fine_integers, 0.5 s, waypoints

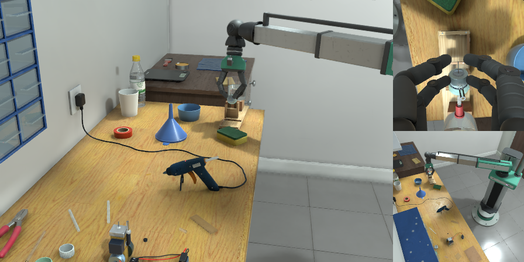R 471 -771 113, 16 23 -96, 81 -58 0, 16, tips 18 -17 145, 18 15 145, -18 19 145, -18 -20 146. Camera 1182 676 644, -34 -86 -39, -93 36 1
47141,-77144,11259,-26535,-13604,-3861,1558,1842,-1671,14468,1842,1487,14450,-1842,1917,14547,-1842,-1996,14582

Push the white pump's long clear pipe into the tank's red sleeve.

47131,-77173,11459,-26539,-13605,-3860,1574,1842,-1698,14480,1842,1475,14455,-1842,1485,14457,-1842,-1491,14445
